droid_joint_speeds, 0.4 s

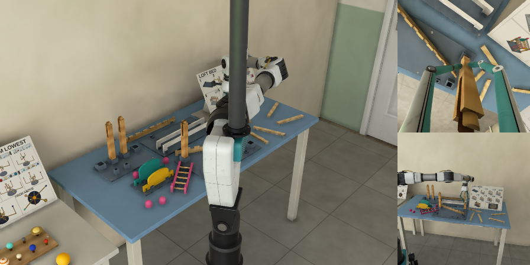R joints 79 111 -100 60 -75 73 -113, 157 -837 130, 0 0 -100, -50 -87 0, 19, tips 0 -10 200, 16 10 201, -16 10 201. Torso joints 378. Base. Camera -216 1224 1296, 21 -83 -52, -97 -25 0

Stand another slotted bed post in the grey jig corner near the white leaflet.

[0.01, -0.02, -0.07, -0.01, 0.03, -0.06, 0.00, 0.98, 0.000, 0.000, 0.000, 0.000, 0.000, 0.000, 0.000, 0.000, 0.000, 0.000, 0.000, 0.000, 0.000]
